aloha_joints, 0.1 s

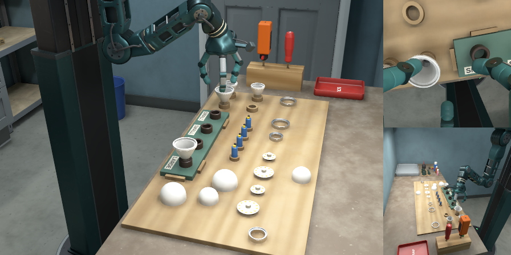R joints -22 -5 129 25 -92 145, 337 150 115, 1 -1 -100, -43 -90 1, 71, tips 0 -44 152, 38 22 152, -38 22 152. Torso joints 780. Base. Camera 972 -962 642, -49 73 -47, 84 55 -3
[-0.380, -0.089, 2.246, 0.437, -1.604, 2.534, 0.48, 0.000, -0.044, 0.152, 0.038, 0.022, 0.152, -0.038, 0.022, 0.152, 0.780, 0.000, 0.000, 0.000]

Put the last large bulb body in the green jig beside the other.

[-0.476, -0.067, 2.187, 0.452, -1.572, 2.518, 0.49, 0.000, -0.044, 0.152, 0.038, 0.022, 0.153, -0.038, 0.023, 0.152, 0.780, 0.000, 0.000, -0.001]
